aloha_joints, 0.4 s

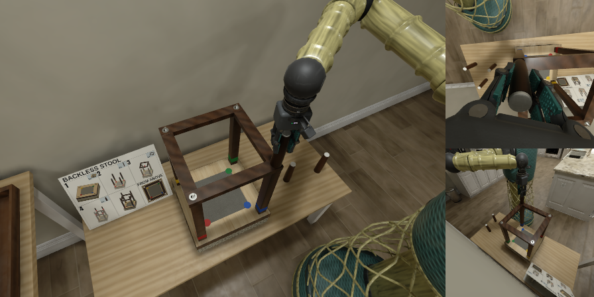R joints 104 65 83 132 98 90 -33, 543 -256 614, 0 0 -100, 99 16 0, 31. Torso joints 737. Base. Camera 688 198 1181, 4 -59 -80, -100 -8 1
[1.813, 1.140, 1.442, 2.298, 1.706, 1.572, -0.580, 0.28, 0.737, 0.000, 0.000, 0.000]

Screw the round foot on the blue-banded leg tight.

[1.832, 1.136, 1.424, 2.299, 1.705, 1.563, 0.244, 0.24, 0.735, 0.000, 0.000, 0.000]
